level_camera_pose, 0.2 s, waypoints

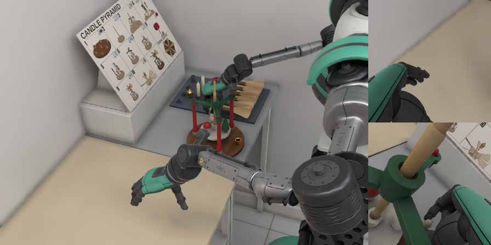R 44 993 1314, -3 100 1, -97 -4 23, 5, tips 16 32 124, 16 59 126, 7 45 63, -10 42 56, -22 42 51. L -102 848 754, 1 100 0, 94 -1 -35, 96, tips 15 12 123, 21 -106 124, 4 -106 125, -13 -107 122, -28 -104 102. Base. Camera 1075, -3 62 78, 100 6 0
R511748579497600501403496523005t500500500i500500500m500500500r500500500l500500500 L474712438501600500594499465096t500500500i500500500m500500500r500500500l500500500 B500500500

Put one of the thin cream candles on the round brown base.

R511748578497600501403497523008t500498500i500503500m500499501 L474712438500600500594500465096
